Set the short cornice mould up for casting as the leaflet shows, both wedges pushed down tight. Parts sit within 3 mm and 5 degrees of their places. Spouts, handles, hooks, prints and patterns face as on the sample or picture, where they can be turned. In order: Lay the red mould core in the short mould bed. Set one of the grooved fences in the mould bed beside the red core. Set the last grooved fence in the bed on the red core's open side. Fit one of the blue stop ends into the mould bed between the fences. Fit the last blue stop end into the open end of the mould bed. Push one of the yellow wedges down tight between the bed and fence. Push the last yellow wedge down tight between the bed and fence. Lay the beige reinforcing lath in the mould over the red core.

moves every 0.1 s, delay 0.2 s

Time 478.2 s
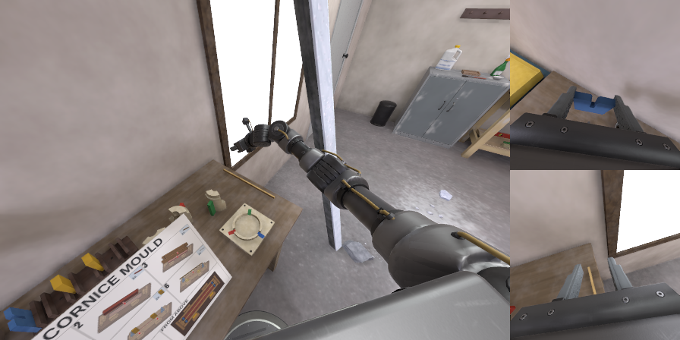C544 R481626425442562553567500574046e560589340 L309599210423563514518500598067e389545144

L511504451500479500500e509483496
L513505452499479500500e506483499
L515505454499479500500e506481500
L517506454500479500500
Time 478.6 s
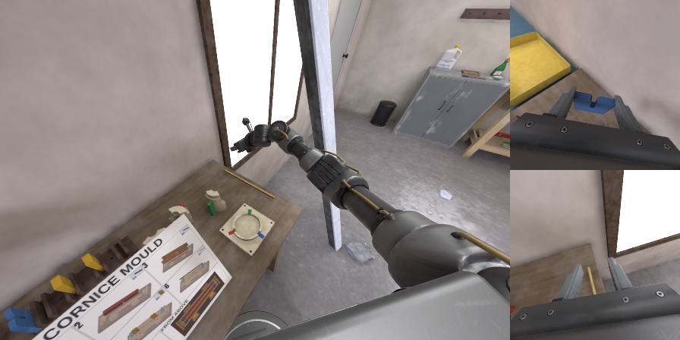C544 R481626425442562553567500574046e560589340 L312601194422562495494500600067e393540142

L519507454500479500500
L521507454500479500500
L522508456500479500500
L523509457500479499500e490470516
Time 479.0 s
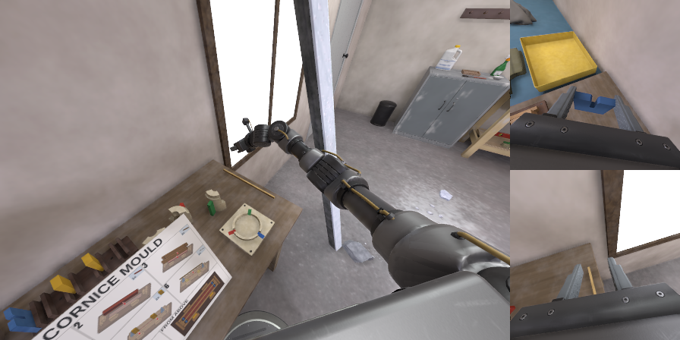C544 R481626425442562553567500574046e560589340 L319603175426562474466500594067e395532142

L524510458500479499500e486467521
L526511458499479500500e484469522
L528515457500480500500e486477520
L531518454500480500500e490485514
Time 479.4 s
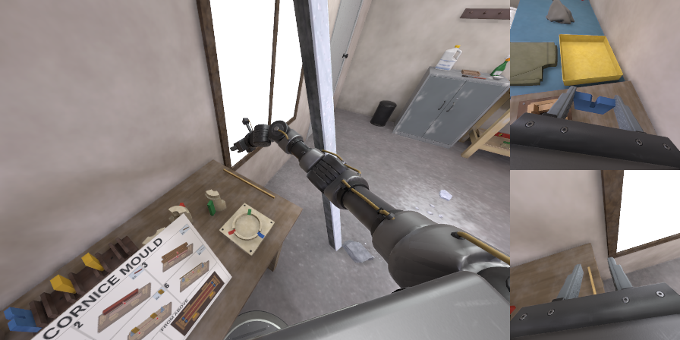C544 R481626425442562553567500574046e560589340 L329608157438562452439500579067e391521149

L532523455500483500500e497498503
L532529458500487500500e497503501
L526532466500491499500e490505505
L517533478500495499500e487512504
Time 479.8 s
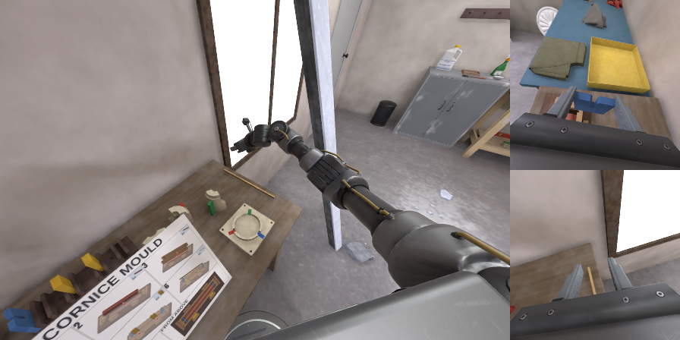C544 R481626425442562553567500574046e560589340 L341617139450562439422500563067e389519151

L509529490
L504521497
L501511499
L501505500
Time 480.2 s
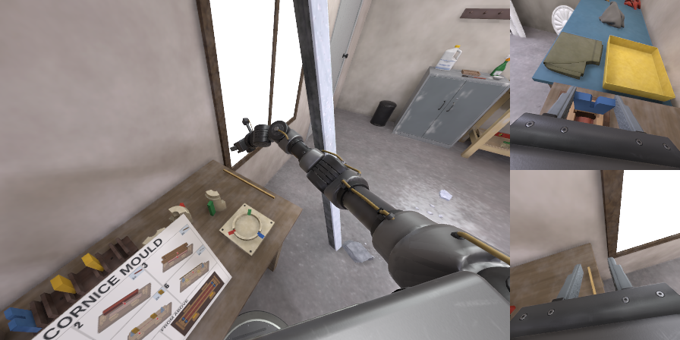C544 R481626425442563552567500574046e561589340 L346627133454562437420500559067e385524152

hold
hold
hold
L500500500
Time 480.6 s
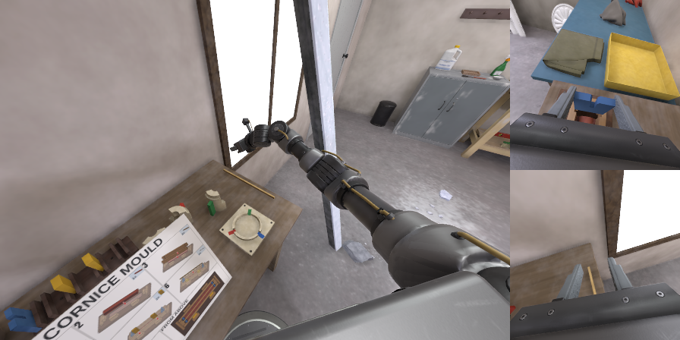C544 R481626425442562553567500574046e560589340 L346629133454562437420500559067e384525152

hold
hold
L500503500
L500507500501500501500
L500511500
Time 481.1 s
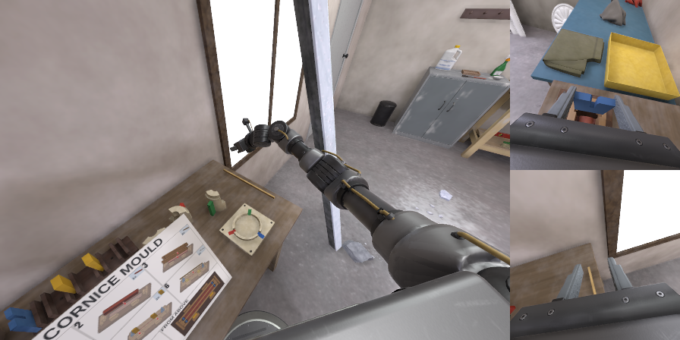C544 R481626425442562553567500574046e560589340 L346630133454562437420500559067e384526152

L501513500
L501514501
L501515500
L500519501
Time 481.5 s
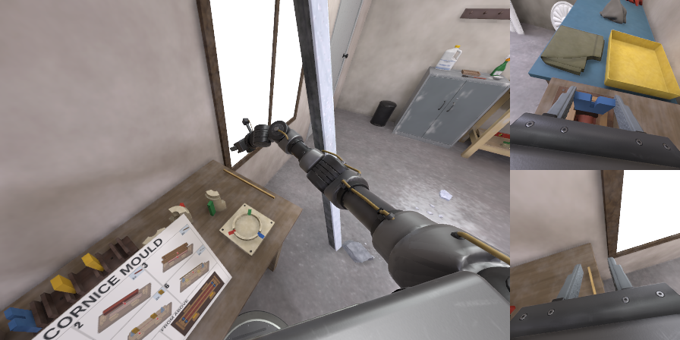C544 R481626425442562553567500574046e560589340 L346634133453562437420499559067e383530151

L500522500
L500521500
L500518500
L500514500
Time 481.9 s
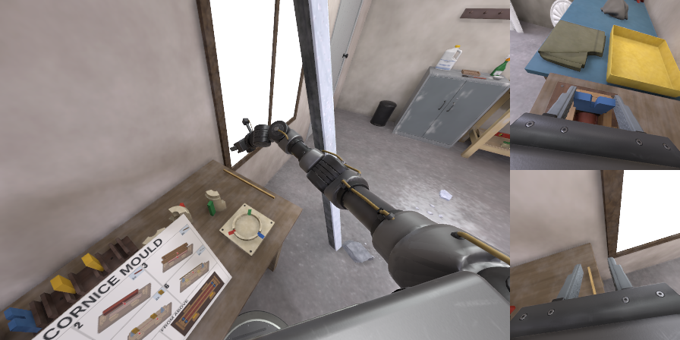C544 R481626425442562552567500574046e560589340 L346642133453562437420499560067e381537152

L501511500
L501508500e501508498
L501505500
L500503500
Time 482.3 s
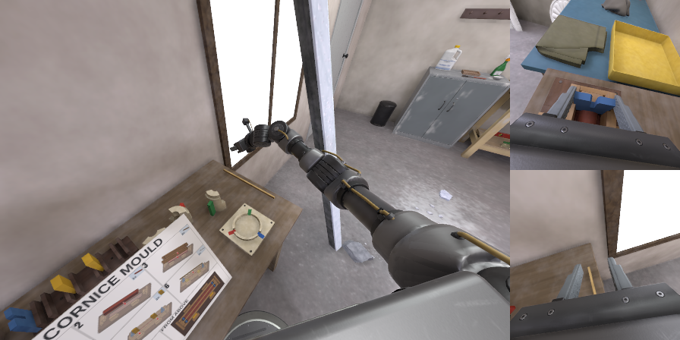C544 R481626425442563552567500574046e560589340 L346647133453562437420499559067e379541152

hold
L500501500
hold
hold
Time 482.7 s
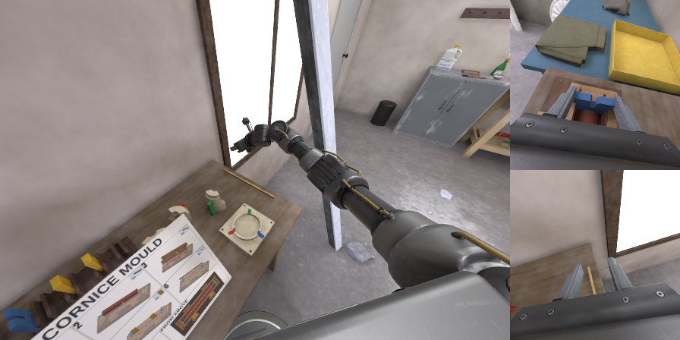C544 R481626425442562553567500574046e560589340 L346647133453562437420499560067e379541152

L500501500501500500515
hold
hold
hold
R503499500 L501498500
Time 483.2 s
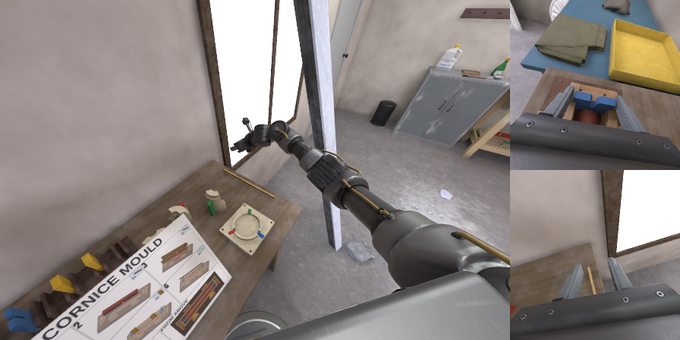C544 R481626425442562553567500574046e560589340 L346648133453563438420499560082e380541151

R507498500 L502494502
R514496499 L503488504
R523493498500499500500 L505481506
R534490498500498500500 L504474509499500501500
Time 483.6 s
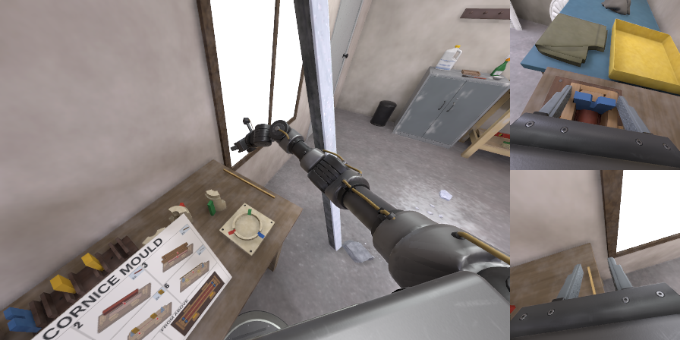C544 R483626425442562552567500574046e563589340 L347646134453563438420499559082e380539151

R544488497500496501500 L500470513498500501500
R550486496500496501500 L494471515
R553484496500495501500 L488475516498500500500e486490516
R553483495500495500500 L488482513
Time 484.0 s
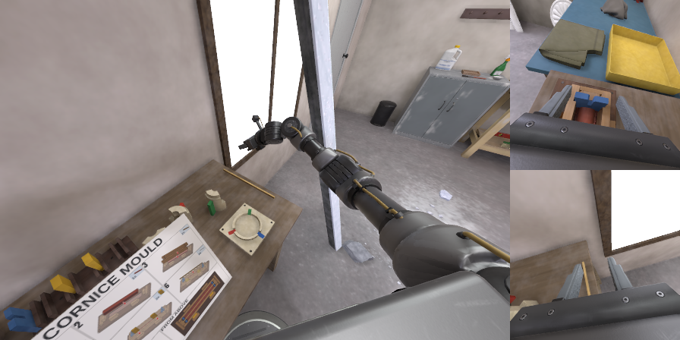C544 R499621424440562551564500576046e576590339 L347635138453562437420499560082e378533155

R552483495500495500500e537493495 L491489509
R547485495500496500500 L494494505
R539488497500497500500 L498497502
R529491498500498500500
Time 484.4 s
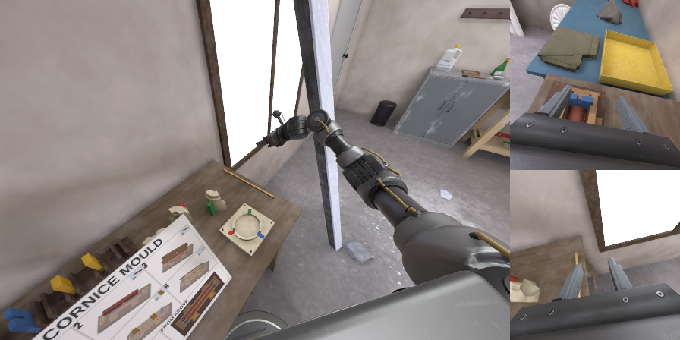C544 R517615422437562547560500580046e592587338 L343630142453561436420500559082e375531158

R520494499
R511496499
R504498500
R501499500
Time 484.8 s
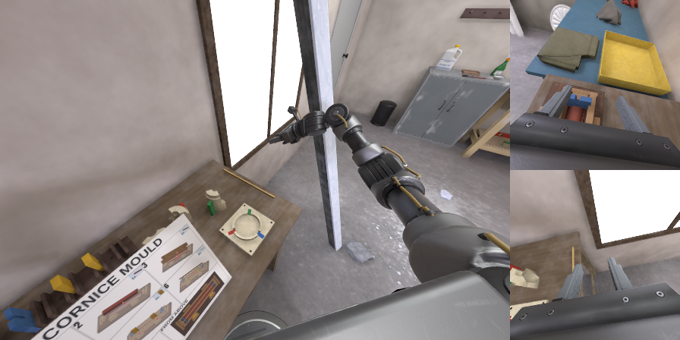C544 R528612421436562546558500581046e598585337 L343629143453561436420500559082e375531158

hold
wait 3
R500501500
hold
hold
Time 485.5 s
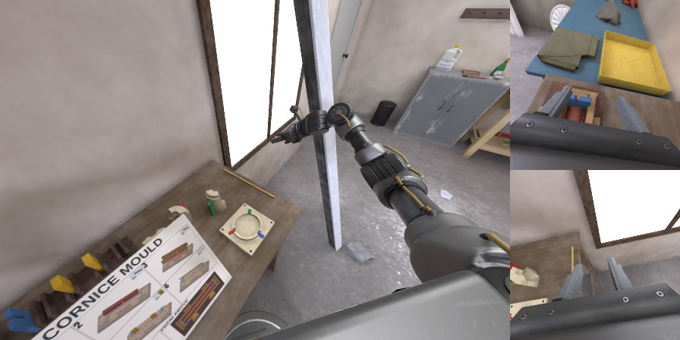C544 R529612421436562546558500581046e598585337 L343629143453561436420500559082e375531158

hold
B500500501
B499500507
B498500518
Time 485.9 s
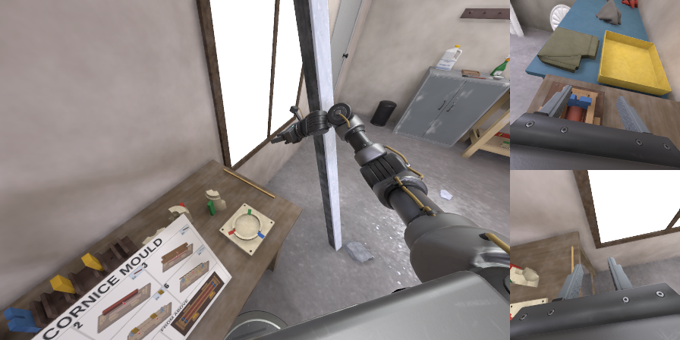C544 R529612421436562546558500581046e598585336 L343629143453561436420500559082e375531159

R499499500 B497500531
R498499500 L500500498 B495500544
R497499500 B493500553
B492500562
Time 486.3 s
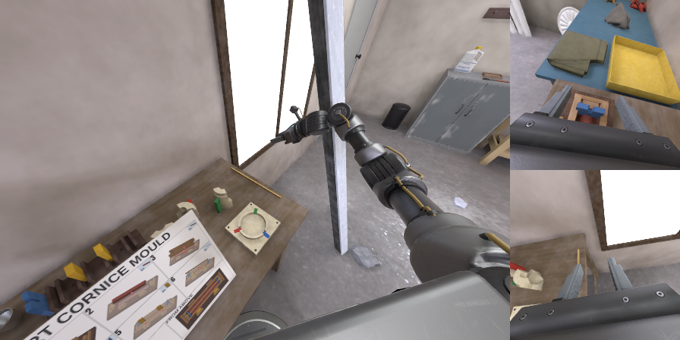C544 R528612421436561546558500581046e600585335 L343629142453561436420500559082e374531161

R499499499 L500501498 B491499568
B491499572
L501500499 B491499574
L501499500500499500500 B491499575
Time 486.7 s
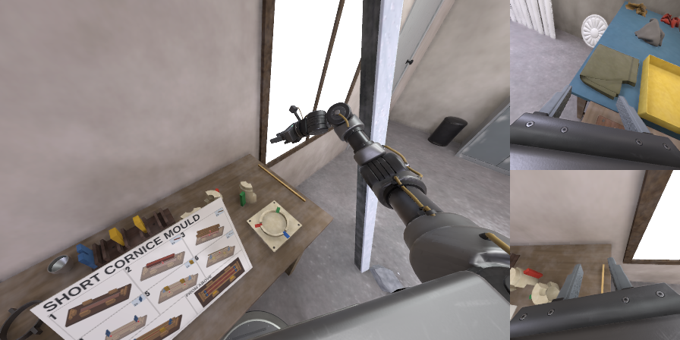C544 R528612422436562546558500581046e597585337 L343630142453561436420500559082e376531158

R500500500 B491499573
B492499566
B493499561
B494499553
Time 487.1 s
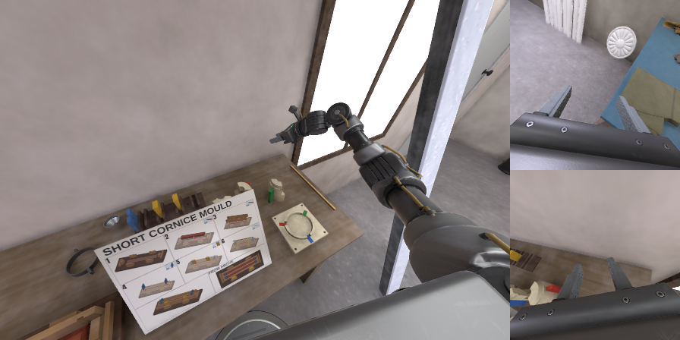C544 R528612422436562546558500581046e597585337 L343629142453561436419500559082e376530158

R502500500 L500500501 B496499540
B498499529
R503501501 L500500502 B499499516
R503501501 L500499503499501500500
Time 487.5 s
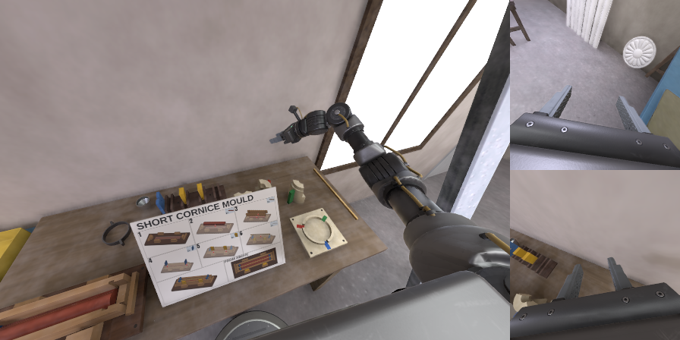C544 R528612422436562546558500581046e597585337 L343630142453561436419500559082e375531159

hold
hold
hold
hold
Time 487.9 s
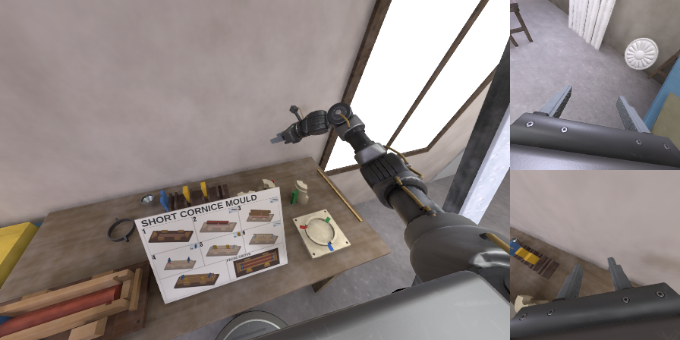C544 R529612422436562546558500581046e598585336 L343629143453560436420501560082e374531159

hold
hold
hold
B500500500
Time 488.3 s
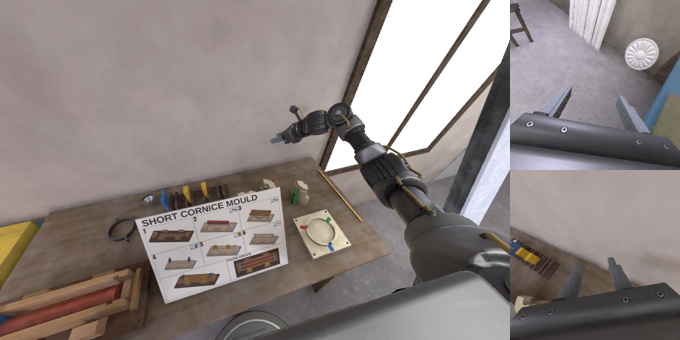C544 R529612422436562546558500581046e598585337 L343629143453560436420501560082e374531159

R500502500 L500502500
R500508500e500509500 L500509500e500509500
R500517500e500518500 L500517500e500517500
R500525500e500525500 L500525500e500525500
R500529500e500527499 L500529500e498528501
